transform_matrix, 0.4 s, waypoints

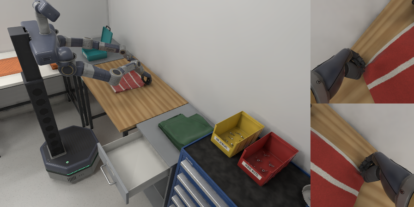R 707 -139 814, -4 -5 -100, 100 1 -4, 0, tips 16 51 117, 20 59 123, 4 58 122, -12 61 122, -28 63 109. L 729 107 815, -3 6 -100, -98 20 4, 0, tips 17 -49 118, 20 -61 124, 4 -59 123, -13 -61 122, -28 -63 109. Base. Camera -134 -1441 1857, 46 62 -63, 83 -55 8
right matrix: -0.008 0.999 -0.043 0.707 0.999 0.006 -0.053 -0.139 -0.053 -0.043 -0.998 0.814; gripper: 0.000; thumb: 0.016 0.051 0.117; index: 0.020 0.059 0.123; middle: 0.004 0.058 0.122; ring: -0.012 0.061 0.122; little: -0.028 0.063 0.109
left matrix: -0.203 -0.979 -0.029 0.729 -0.978 0.201 0.062 0.107 -0.055 0.041 -0.998 0.815; gripper: 0.000; thumb: 0.017 -0.049 0.118; index: 0.020 -0.061 0.124; middle: 0.004 -0.059 0.123; ring: -0.013 -0.061 0.122; little: -0.028 -0.063 0.109
base: 0.000 0.000 0.000

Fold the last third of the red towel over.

right matrix: -0.009 0.999 -0.052 0.704 0.998 0.006 -0.056 -0.139 -0.055 -0.053 -0.997 0.814; gripper: 0.001; thumb: 0.016 0.046 0.121; index: 0.021 0.057 0.123; middle: 0.004 0.059 0.125; ring: -0.012 0.057 0.122; little: -0.028 0.059 0.109
left matrix: -0.203 -0.978 -0.039 0.726 -0.978 0.201 0.060 0.108 -0.051 0.050 -0.997 0.814; thumb: 0.017 -0.054 0.117; index: 0.020 -0.050 0.121; middle: 0.005 -0.056 0.123; ring: -0.013 -0.057 0.122; little: -0.028 -0.059 0.109
